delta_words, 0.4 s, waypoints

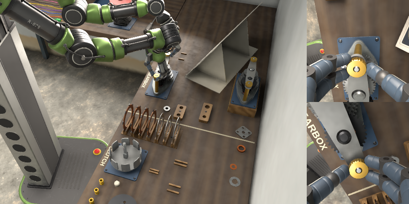R 3 919 1043, 2 100 -2, 79 -3 -61, 19, tips 0 -19 145, 12 17 146, -12 17 147. L 60 920 1199, -3 100 1, 89 3 -46, 19, tips 0 19 145, 12 -18 147, -12 -18 146. Base. Camera 1863, -1 72 69, 100 1 0

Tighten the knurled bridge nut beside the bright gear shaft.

R away 2 tipaway 1 cw 45 close 15t500509497i500492497m500491497 L up 1 near 2 tipnear 1 cw 45 close 15t500491497i500509497m500507498 B500500500
